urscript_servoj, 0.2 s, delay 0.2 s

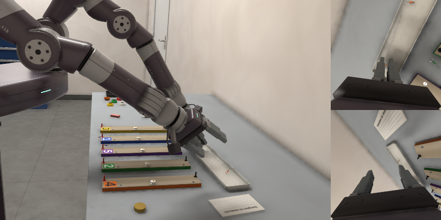R joints -34 51 68 3 72 9 -139, 606 213 953, 59 57 -57, -69 0 -72, 70. L joints 32 32 78 39 117 7 -5, 515 441 855, 54 20 -82, -47 -73 -49, 12. Torso joints 781. Camera 793 -583 1286, -37 88 -29, 91 40 7
servoj([-0.5871, 0.8943, 1.1790, 0.0597, 1.2480, 0.1509, -2.4174]) # right
rq_move(64) # right
servoj([0.5545, 0.5510, 1.3668, 0.6778, 2.0436, 0.1284, -0.0886]) # left
rq_move(221) # left
set_torso([0.781])

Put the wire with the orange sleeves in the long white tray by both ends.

servoj([-0.5873, 0.8932, 1.1807, 0.0591, 1.2482, 0.1507, -2.4176]) # right
servoj([0.5937, 0.3334, 1.2490, 1.0137, 1.9436, 0.1472, -0.0205]) # left
rq_move(99) # left
